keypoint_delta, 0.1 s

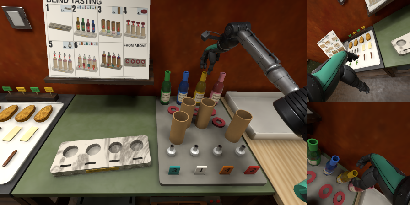R 260 311 661, -1 100 0, -11 -1 99, 44, tips 15 18 124, 24 76 125, 7 76 125, -10 41 66, -21 40 59. L -486 294 137, 0 100 0, 37 0 -93, 96, tips 15 12 123, 21 -106 124, 4 -106 125, -13 -107 122, -28 -104 102. Base. Head -22 33. Camera 536, 2 62 78, 100 -4 0

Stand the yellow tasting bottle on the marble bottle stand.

R499525501500500505501500496t500500500i500499500m500500500r500500500l500500500 L500500500 B500500500 E501499
